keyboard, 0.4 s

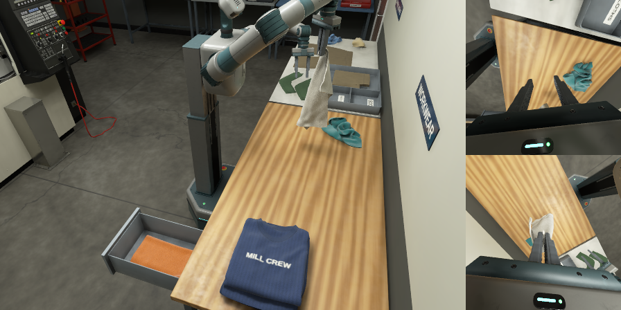R 395 543 1401, 0 100 0, -48 0 88, 6. L 415 849 1812, 0 94 -34, 100 0 2, 56. Base. Camera 1941, -1 63 77, 100 2 0

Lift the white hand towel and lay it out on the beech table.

R> d6 r1 s2 e13 x2 L> r24 s28 k6
